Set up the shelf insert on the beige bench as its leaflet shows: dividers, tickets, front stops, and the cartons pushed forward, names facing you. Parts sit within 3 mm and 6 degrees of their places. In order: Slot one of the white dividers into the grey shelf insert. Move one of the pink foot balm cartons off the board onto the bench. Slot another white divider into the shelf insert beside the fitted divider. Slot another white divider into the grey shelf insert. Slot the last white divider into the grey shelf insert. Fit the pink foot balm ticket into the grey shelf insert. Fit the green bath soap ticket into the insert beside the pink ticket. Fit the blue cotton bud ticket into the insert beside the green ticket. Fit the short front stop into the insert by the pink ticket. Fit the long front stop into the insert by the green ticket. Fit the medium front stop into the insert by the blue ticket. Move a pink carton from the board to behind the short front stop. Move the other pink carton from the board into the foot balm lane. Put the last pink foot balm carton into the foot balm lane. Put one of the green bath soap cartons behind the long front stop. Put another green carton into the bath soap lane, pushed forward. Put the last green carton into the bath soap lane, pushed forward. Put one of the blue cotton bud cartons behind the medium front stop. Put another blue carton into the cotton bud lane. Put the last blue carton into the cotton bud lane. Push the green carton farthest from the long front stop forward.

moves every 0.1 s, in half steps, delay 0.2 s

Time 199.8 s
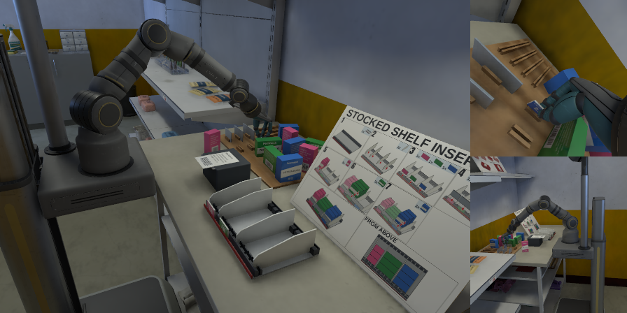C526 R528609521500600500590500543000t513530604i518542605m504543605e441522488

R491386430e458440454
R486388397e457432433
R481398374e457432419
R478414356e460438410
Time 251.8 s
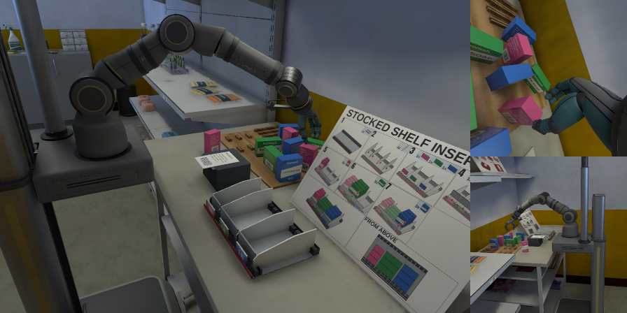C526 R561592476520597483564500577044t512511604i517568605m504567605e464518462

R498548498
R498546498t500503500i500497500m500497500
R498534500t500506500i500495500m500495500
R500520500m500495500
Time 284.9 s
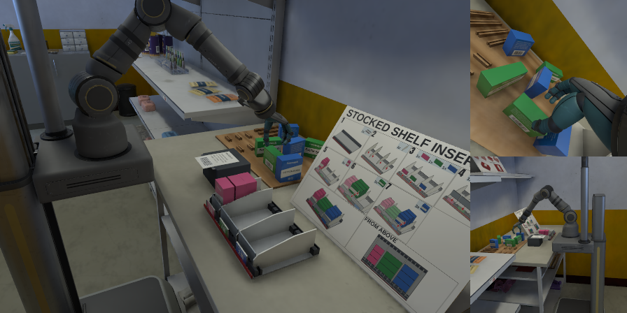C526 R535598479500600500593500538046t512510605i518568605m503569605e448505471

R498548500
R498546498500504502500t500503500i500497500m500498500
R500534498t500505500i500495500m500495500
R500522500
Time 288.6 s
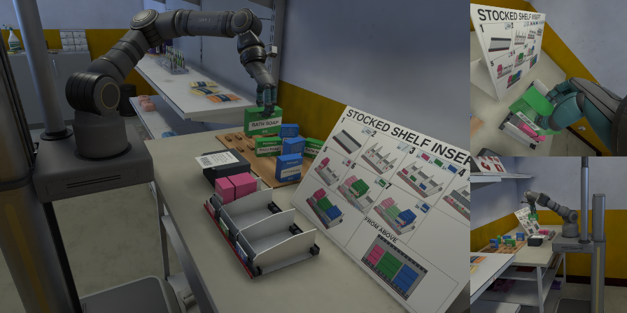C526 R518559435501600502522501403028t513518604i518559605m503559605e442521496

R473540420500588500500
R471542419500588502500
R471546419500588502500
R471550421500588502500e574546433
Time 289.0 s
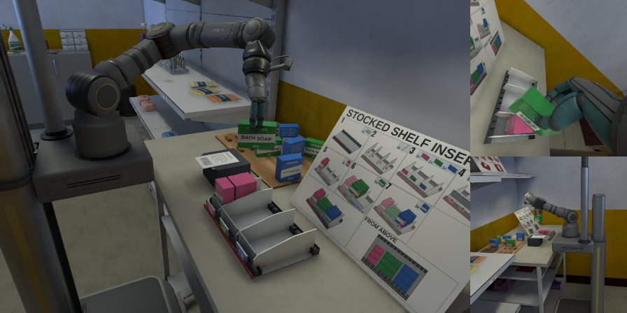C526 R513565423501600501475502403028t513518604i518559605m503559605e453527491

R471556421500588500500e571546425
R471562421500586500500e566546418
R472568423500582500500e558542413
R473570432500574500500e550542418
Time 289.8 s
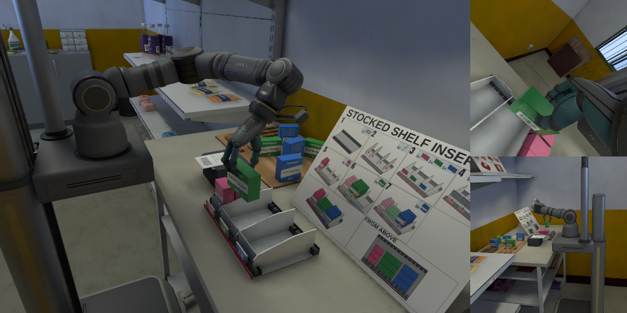C526 R505583401501600500411501455028t512518604i518559605m503560605e471540469

hold
hold
R502498500502500502500
R502500500502502502500
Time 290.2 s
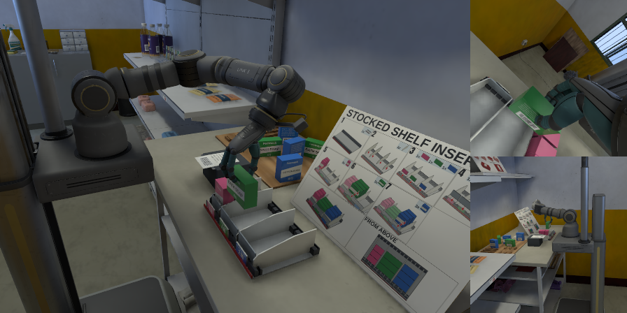C526 R505584400501600500410501457028t512519605i518559605m503560606e471540469

R502512500
R500528500
R500558500
R498582500
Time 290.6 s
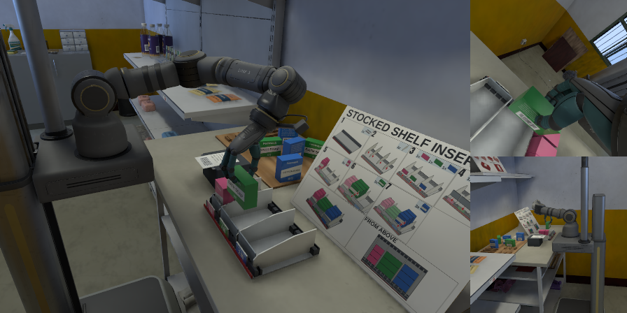C526 R505586400500600501409501458028t512519605i518559605m503560606e471541468

R498602500
R498606500
R496584499500500500500
R496556499
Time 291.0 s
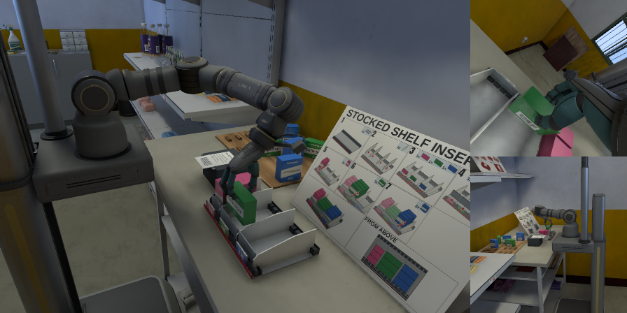C526 R505599400500600501409501458028t512519605i518559605m503560606e472546468

R496528499
R498516500t500506499i500497499m500498499
Rt500502500i500499500m500499500
Rt500499500i500501500m500501500
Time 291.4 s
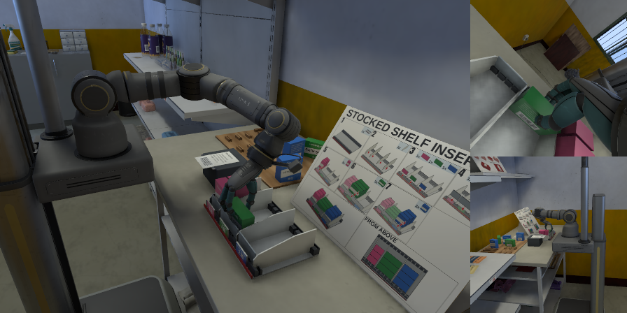C526 R504607400500600501409500458028t512519605i518559605m503560606e472549468

Rt500499500i500501500m500502500
Rt500498500i500502500m500503500
Rt500498500i500503500m500503500
Rt500497500i500503500m500503500
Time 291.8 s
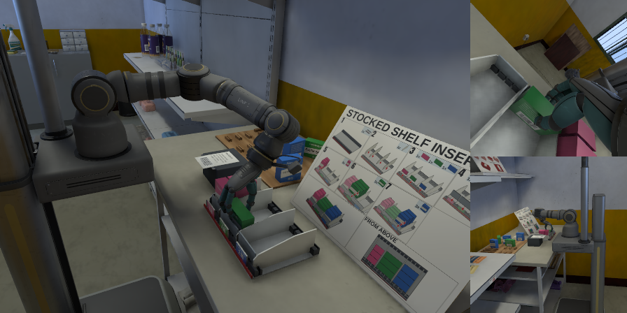C526 R504607400500600501409501458032t512517605i518561605m503561605e472549468

Rt500498500
hold
Rt501500500
Rm500499500
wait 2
R500494500
R500488500t500499500i500501500m500501500e500504502
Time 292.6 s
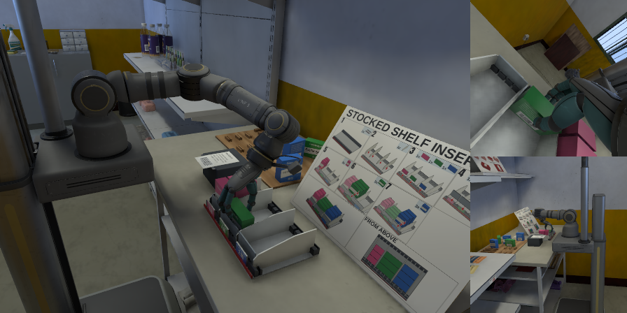C526 R504607400500600501409501458036t513515605i518563605m503563606e472549468

R500480500
R501472504502498500500
R512454516503484505500
R524436532505466509500t500498500i500502500m500502500
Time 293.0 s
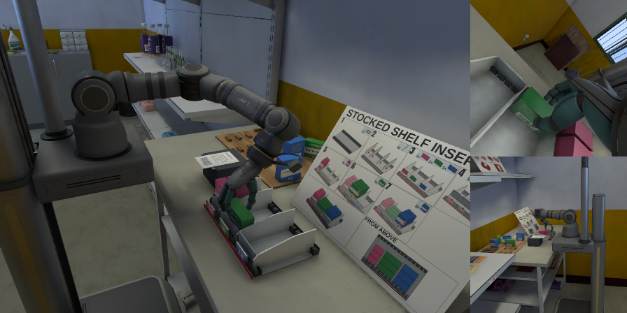C526 R504605400500600501409501458038t513514605i518564605m503564606e472549469

R539434552506446515500t500496500i500504500m500504500
R549444567507430519500
R558458579507420519500
R561470581509416519500
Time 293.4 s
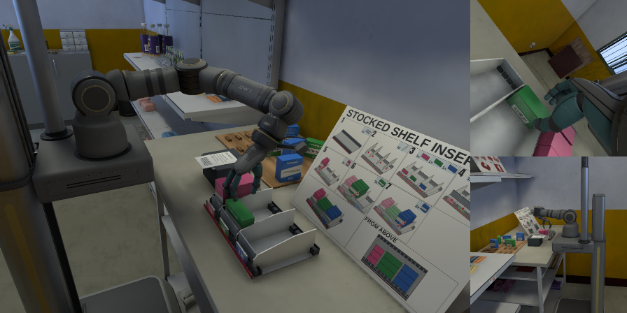C526 R509596406494600504421497439043t513511605i518567605m503567606e470545473

R563478583509414519500e473492549
R561482583512412518500e476492545
R561486585512412516500
R561488587512412514500
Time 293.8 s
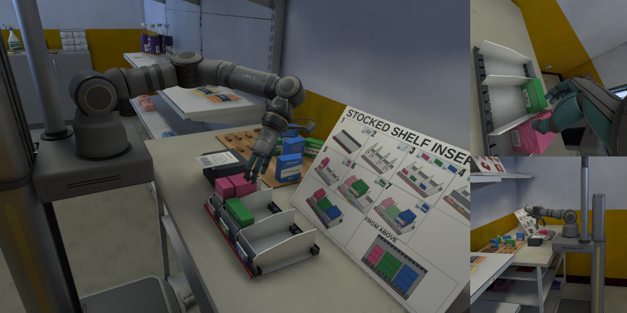C526 R519591421480598503462495408045t513510605i518568605m503568606e467543480

R561492587511412512500
R561494587511412510500
R561496587511412506500
R561496587512412504500
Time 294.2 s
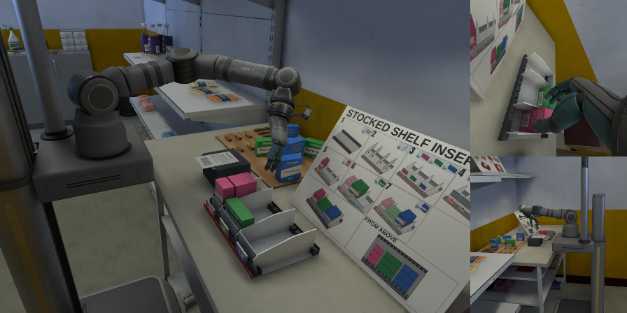C526 R527590432474597498503499400045t513510605i518568605m503568606e462540486

R561498587512412502500
R559498587510412499500e470474524
R559500587511412495500
R557502587509412493500
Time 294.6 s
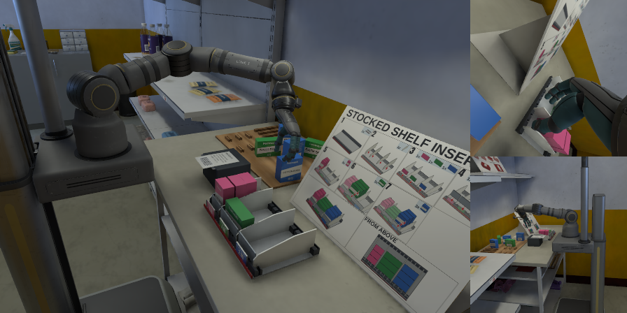C526 R536590445474596492548505412045t513510605i518568605m503568606e458536490

R557502585510412489500
R557504585508412487500
R557504585508412485500
R557506585506412483500
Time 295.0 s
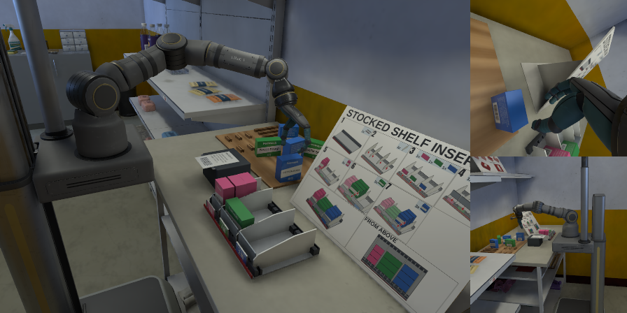C526 R546590459484598486583506444045t513510605i518568605m503568606e454530492

R555508584507414481500
R555508582507414479500
R555510582505414478500
R555510580503414476500e535468420
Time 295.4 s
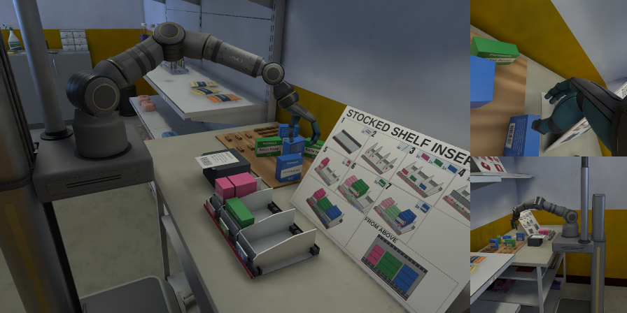C526 R555592472499599485599499488045t513510605i518568605m503568606e454524488

R555510582503414476500
R555510580504414474500
R555510580504414474500
R558512579502414472500
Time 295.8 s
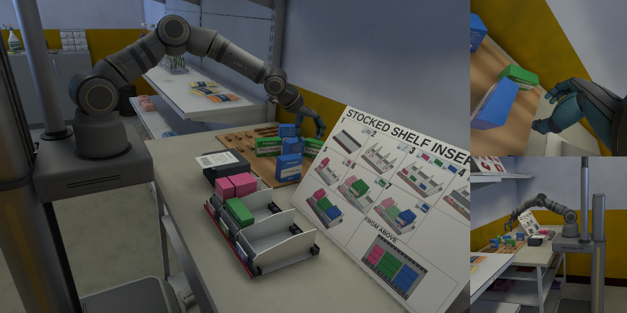C526 R563594485516598489594488533045t513510605i518568605m503568606e460520475

R556518574502416474500
R555524568502424474500
R540520544502444482500
R523514523
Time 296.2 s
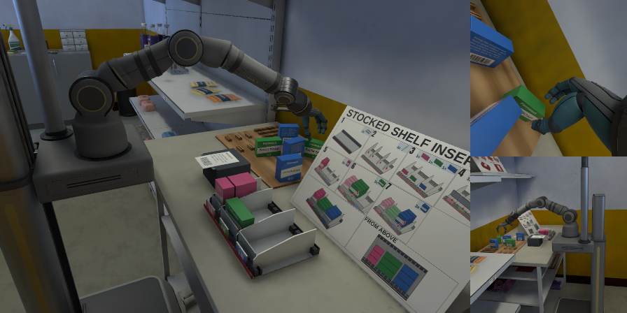C526 R573598499533594501564477573045t513510605i518568605m503568606e470530462

hold
hold
hold
hold
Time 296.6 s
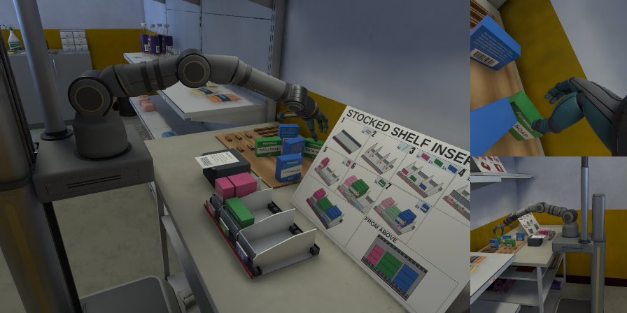C526 R575599501535593505556474579045t513510605i518568605m503568606e473538460

hold
hold
R500500498
R498500498
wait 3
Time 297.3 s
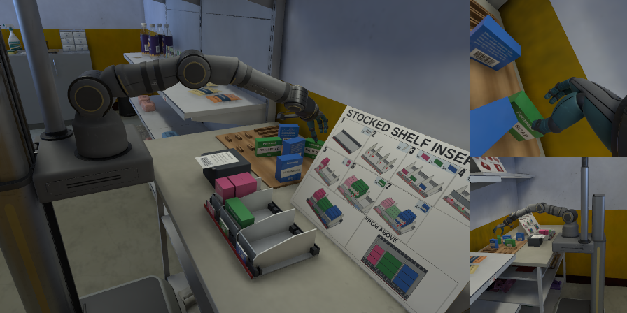C526 R575599501535593505556474579045t513510605i518568605m503568606e473538460

hold
R500518498
R500538498500500498500
R500550498
R502546498t500504500i500497500m501497500
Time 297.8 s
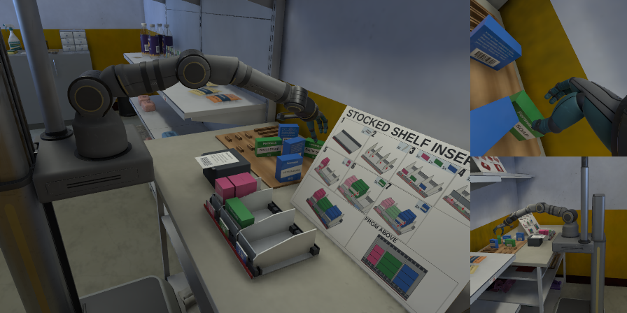C526 R575601501535593505556474579045t513510605i518568605m503568606e473539460

R500534498t500506500i500495500m501495500
R500520500m500494500
R500510500t500505500i500495500m500494500
Rt500504500i500495500m500494500
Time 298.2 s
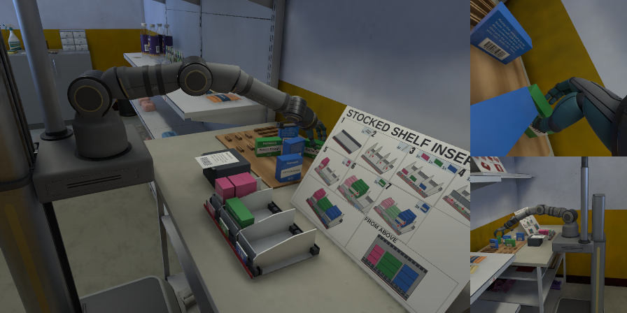C526 R575607501536593506556474579037t513515605i518564605m504564606e474543459

Rt500504500i500495500m500494500
Rt500499500i500495500m500499500
Ri500495500
Rt500505499i500498499m500497499
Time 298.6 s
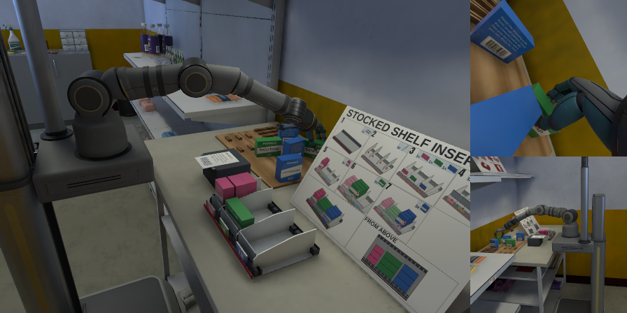C526 R575608501536593506556474579031t513516605i518560606m503560606e474544459

Rt501511498i500497499m500496499
Rt501512498i500497499m500496499
R500496500t501510498i500496499
R500486500m500496499
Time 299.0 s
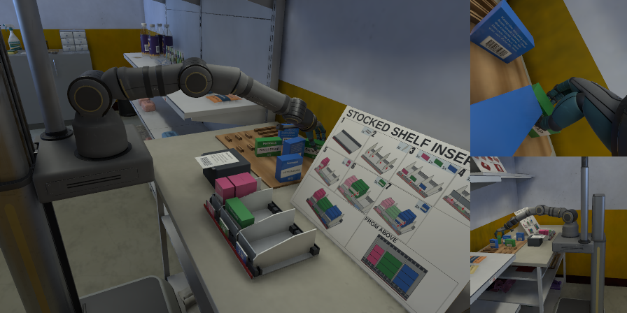C526 R575608501536593505556474579029t513517604i518559605m503560606e474544459

R500472500i499495499
R498444498
R497414495500502500500
R493382489
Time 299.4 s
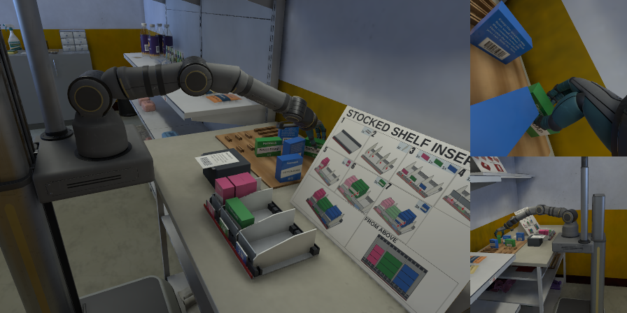C526 R575603501536593505556474579029t513518604i517559605m503559606e474542459

R489358480500504502500
R479346465497506504500e459396502
R469344449495508503500e450392499
R456354427493510505500e439388491
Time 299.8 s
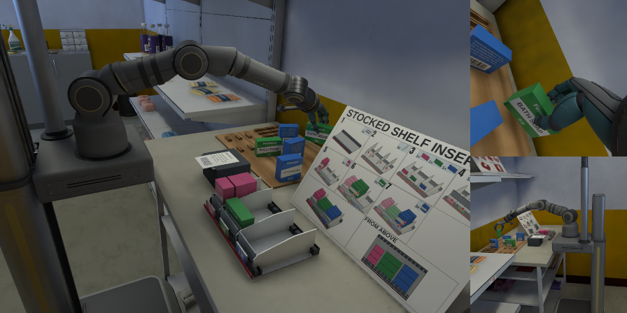C526 R574586498536593505557474578029t513518604i517559605m503559606e470529459

R444370409493514505500
R432394390493518507500t499509499
R424418376491520509500
R418446365490522511500
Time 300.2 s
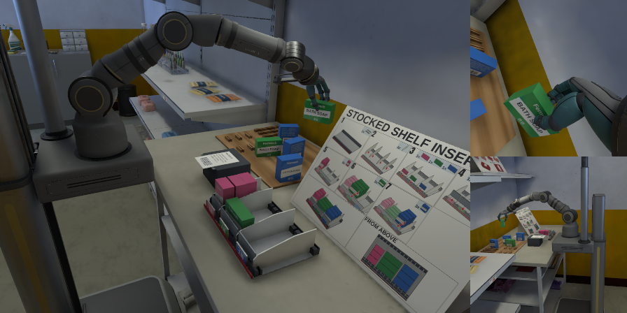C526 R566565486534594499563478575029t513517604i517559605m503559606e460511457

R415468359490522513500
R411490354490522513500
R411506354490522513500
R411522354490522513500
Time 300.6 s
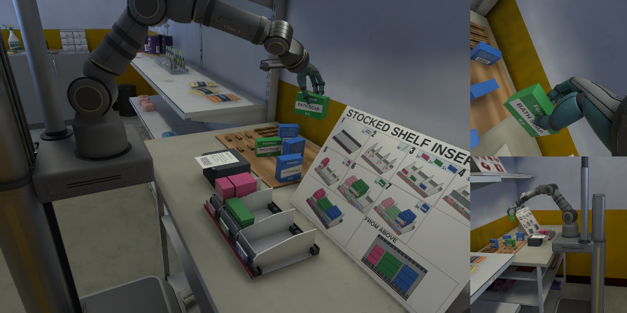C526 R554558465529595492572485568029t512517605i517559605m503559606e447499452

R413534357490522513500
R413544359490522513500
R414552361492522513500
R416560365492522511500
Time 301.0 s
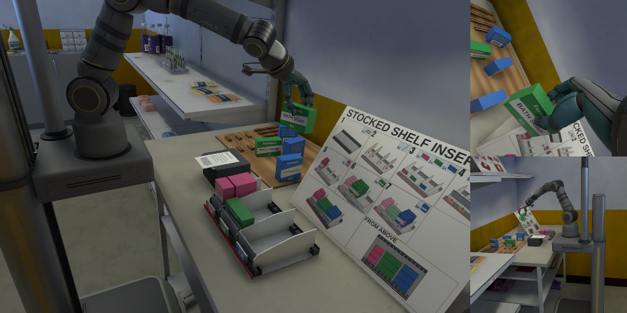C526 R540562443522596484580492560029t512517605i517559605m503559606e438494448

R417566367492520511500
R421572372492520511500
R424576378494518511500
R432576394494516511500
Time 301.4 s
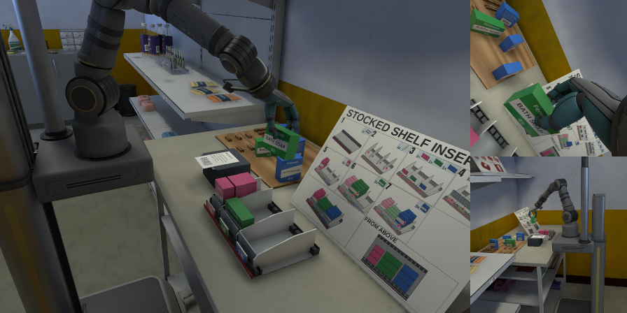C526 R527572422514597478586499550029t512517605i517559605m503559606e434492444

R443572413495514509500
R461552444
hold
hold
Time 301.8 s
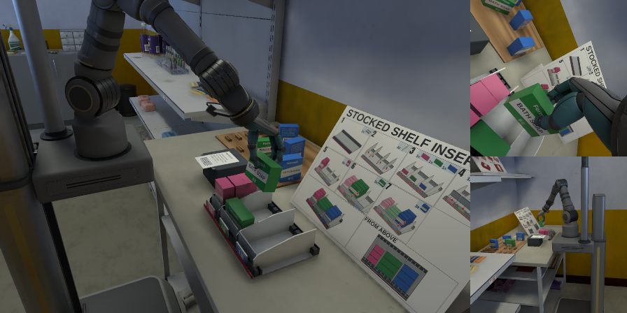C526 R517583407507596475590505543029t512517605i517559605m503559606e435493440

hold
hold
hold
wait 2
R504500503
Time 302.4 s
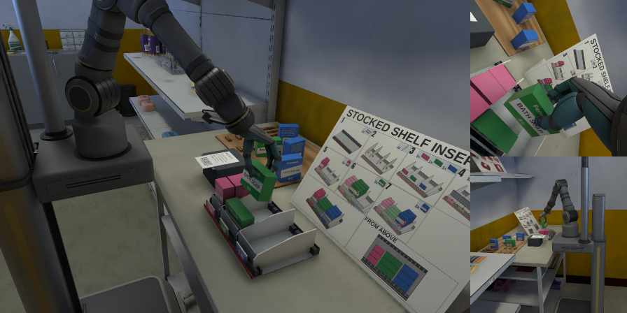C526 R516584406507596474590505543029t512517605i517559605m503559606e436494440

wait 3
R500498500
hold
hold
R500514498499498504500
R500532498499498506500
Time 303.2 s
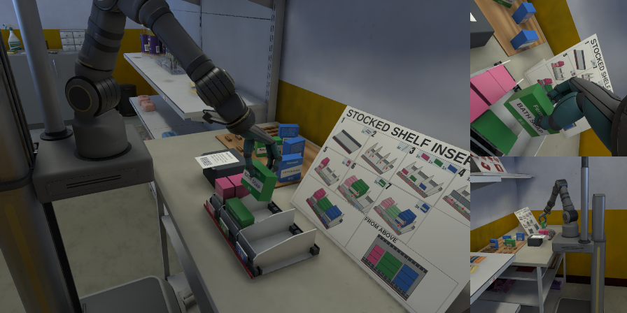C526 R516584406507596474590505543029t512517605i517559605m503559606e436494440

R500562498
R500586498e545528482
R498604500
R498608500
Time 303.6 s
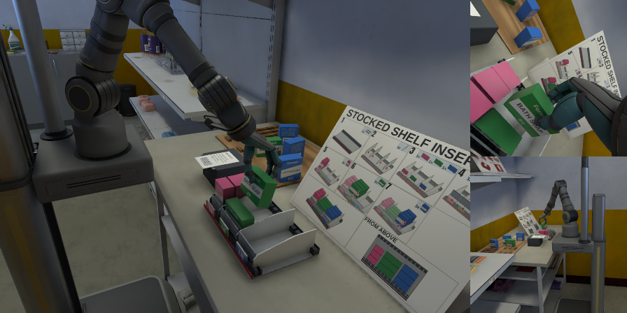C526 R516592406505596474590507544029t512517605i517559605m503559606e440496438

R498586500
R496556497
R498530500
R498516500t499507499i501497500m500497499
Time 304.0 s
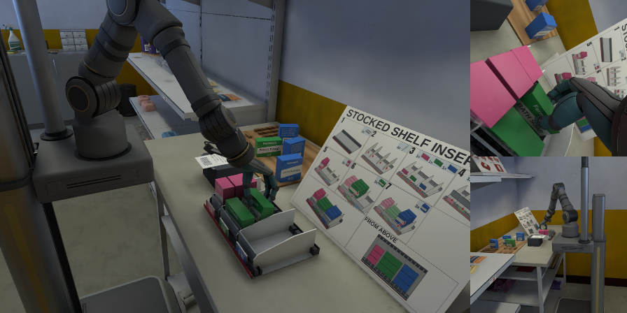C526 R516606406504596474590507544029t512517605i517559605m503559606e447501433

R502508502t500502500i500499500m500499500
Rt500499500i500501500m500501500
Rt500499500m500502500
Rt500498500i500502500m500502500
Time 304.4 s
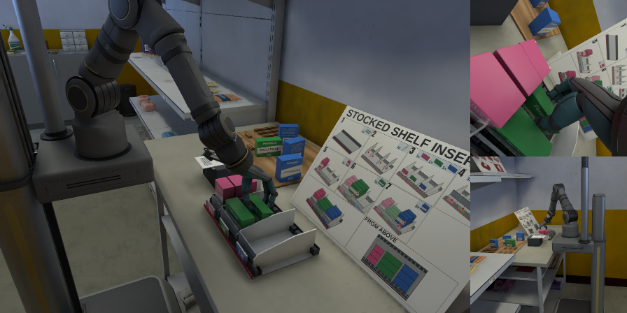C526 R516608405505596474590507543030t512516605i517559605m503560606e447502432

R502500500t500498500i500503500m500503500
R502500500t501497500i500503500m500503500
Rt501497500
Rt501497500
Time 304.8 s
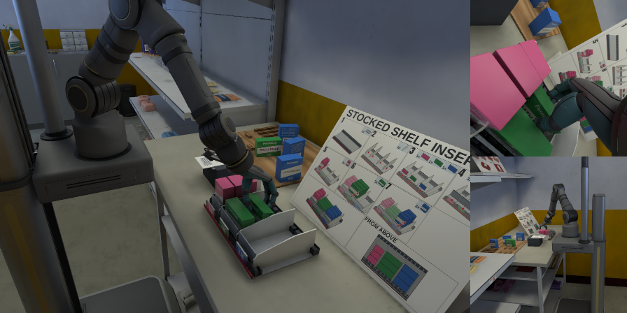C526 R516608406505596474590507544035t512514605i517562605m503563606e448502432

hold
R500496500
R502490502
R502480502t500498499i500501500m500501500
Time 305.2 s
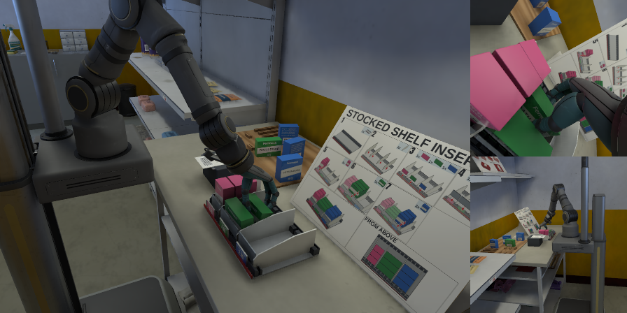C526 R516608406505596474590508544039t513512605i517563605m503564606e448502432

R502468502
R501452508499500506500
R497434520499502520500
R493422537497506538500t500496500i500507500m500507500
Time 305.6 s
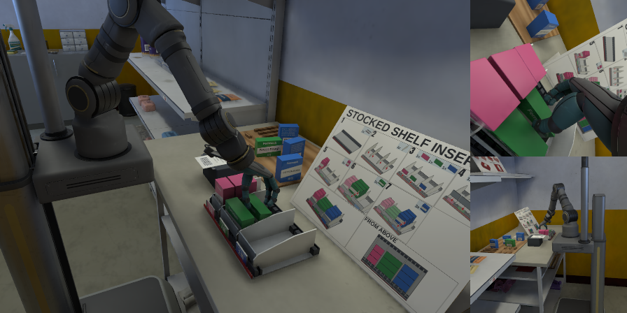C526 R516604406504596474590508544041t513510604i517564605m503565606e446501434

R489418553494510558500t500491500i500512500m500512499
R483424562490512571500t500486500i500517500m500516499
R481434566487514579500t500484499i500518499m500518499
R479452566485516581500t500486499i500514499m500515500
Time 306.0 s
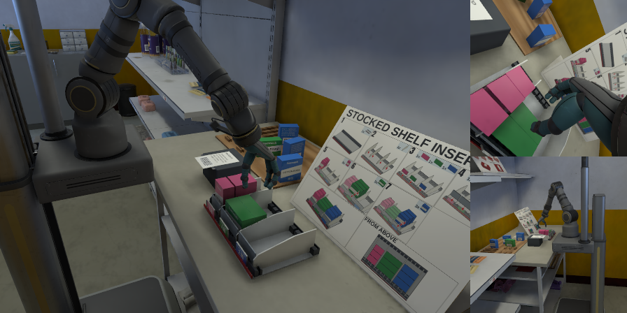C526 R514591414476593473585534541065t512500604i518578606m503578605e445498446

R481474564485514579500i500509499
R485492552489512565500
R491500535
R496502518497504522500
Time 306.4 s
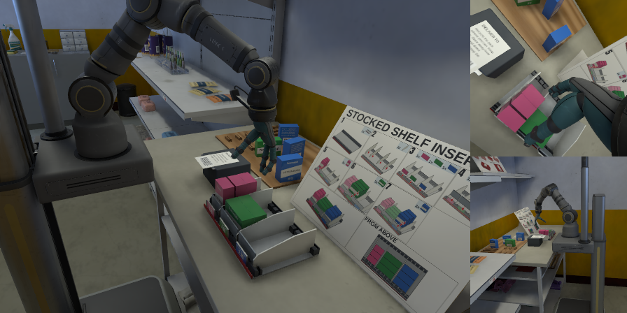C526 R510586423444577470570564532080t512489603i518589604m503590605e453504455

hold
hold
hold
hold
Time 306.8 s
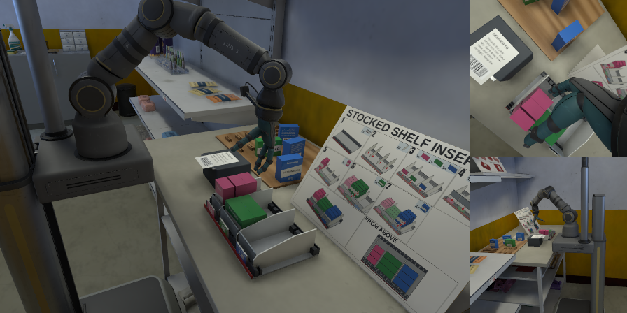C526 R509586425436571470564571530080t512489603i518587605m503590605e456507456

hold
R500522500
R500544500
R498566500
R500572498
R498574498e525528508
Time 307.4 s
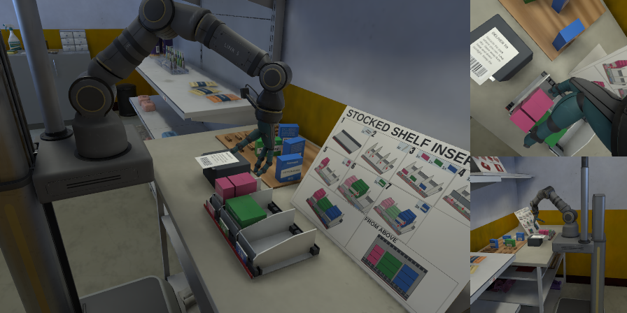C526 R509590425436571470564571530080t512489603i518587605m503590605e457508456

R498570498
R496552497
R492530497
R491512495
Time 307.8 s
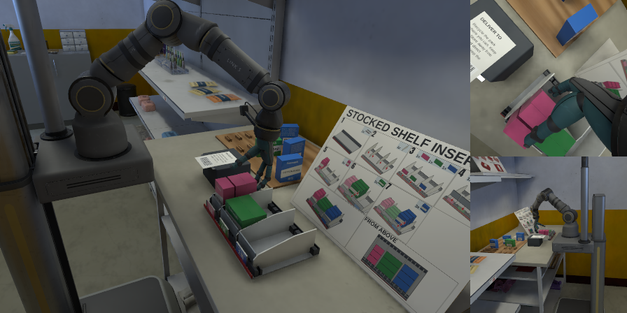C526 R509601425436571470564571530080t512489603i518587605m503590605e461513457

R489504494
hold
R494498497
hold
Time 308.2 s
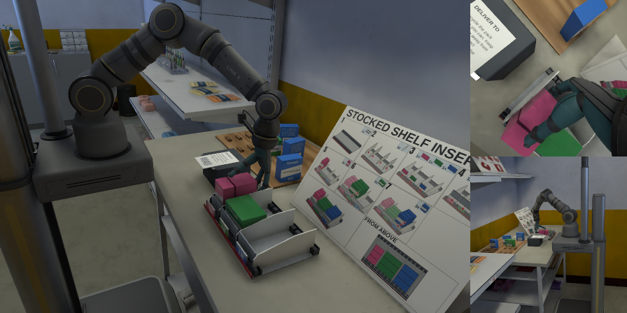C526 R507604424436571470564571530080t512489603i518588605m503590605e461512457

hold
hold
hold
Ri500502499
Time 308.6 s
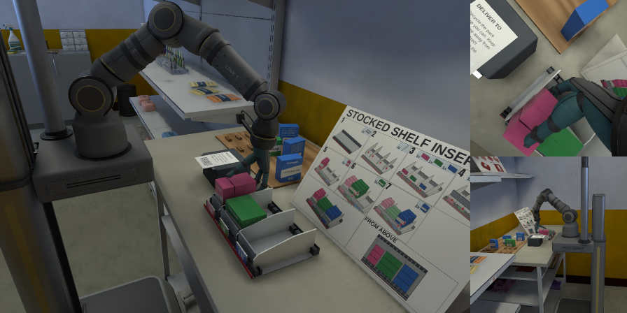C526 R507604424436571470564571530080t512489603i518588605m503590605e461512457

Ri500503499
hold
Ri500502499
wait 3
R506494503498500500500
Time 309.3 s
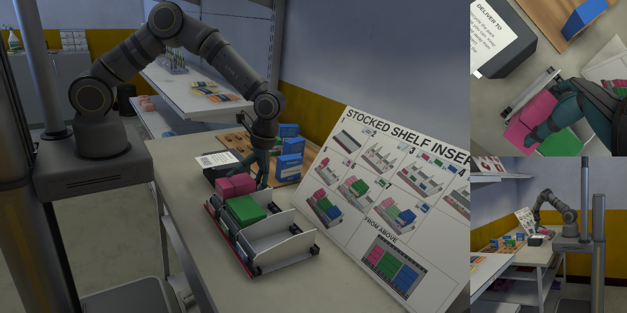C526 R507604424436571470564571530080t512489603i518589604m503590605e461512457

R509486505
R511462508
R509436505
R506412503
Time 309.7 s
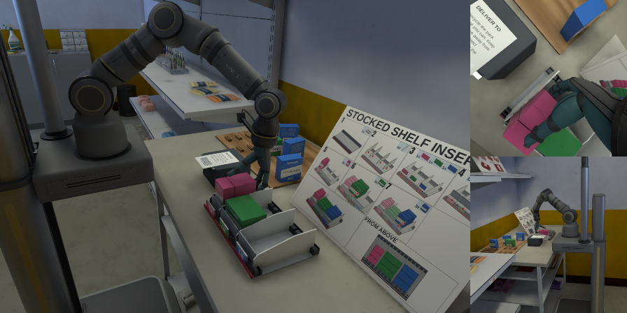C526 R508602424436571470564571530080t512489603i518590604m503590605e460512457

R503404506500498498500
R508416529503488492500
R514438558508474487500t500503501i500493502m500497500
R524464592515456480500t500508502i500487502m500491500
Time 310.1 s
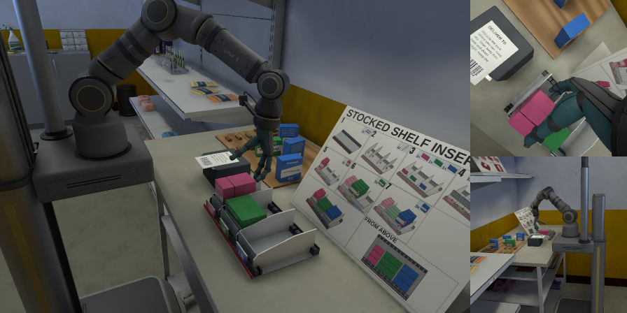C526 R509589426438572469565570531080t512489603i518590604m503590605e455507457

R530482619520444474500t500512501i500484501m500488500
R534496634524436471500t500511501i500488500m500488500
R535504642528432472500t500511500i500491500m500488500
R537508644530430474500t500510500m500490500
